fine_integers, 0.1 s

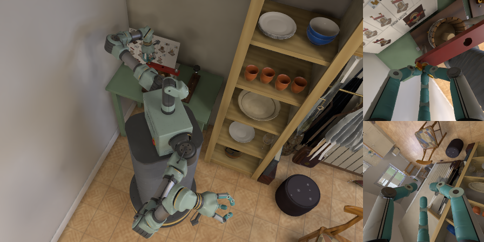R 84 -540 621, 79 -27 -56, 26 96 -11, 30, tips 0 -23 147, 20 11 147, -20 11 147. L 102 666 268, 0 0 -100, 75 -67 0, 7, tips 0 12 143, 6 -9 143, -11 -3 143. Base. Camera -256 -749 1713, 23 50 -84, 94 -34 6
8382,-54024,62139,2182,21617,-2686,3008,0,-2335,14678,1987,1133,14675,-1988,1137,14673,10229,66603,26797,-28659,-12835,-57,668,0,1180,14303,607,-876,14291,-1119,-290,14313,0,0,0

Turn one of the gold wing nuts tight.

8409,-53990,62170,2184,21619,-2686,3022,0,-2321,14675,1978,1193,14701,-1979,1194,14700,10351,66557,26499,-30018,-9252,-69,890,0,-529,13270,-1281,743,12551,1372,793,12474,5,3,-1
